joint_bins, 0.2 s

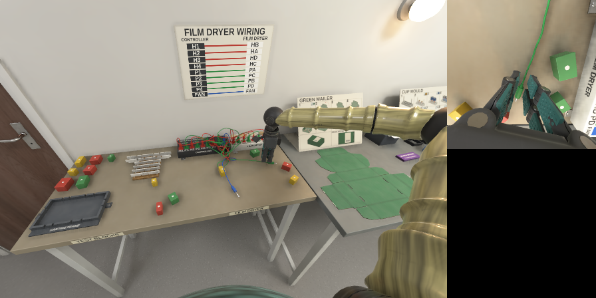R joints 117 64 52 106 97 76 -29, 700 -430 44, 0 -3 -100, 92 -40 1, 18. Torso joints 603. Base. Head -17 38. Camera 133 -26 614, 75 -23 -61, -29 -96 0

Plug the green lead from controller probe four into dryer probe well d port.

126 129 126 127 126 125 131 41 128 128 128 128 128 128
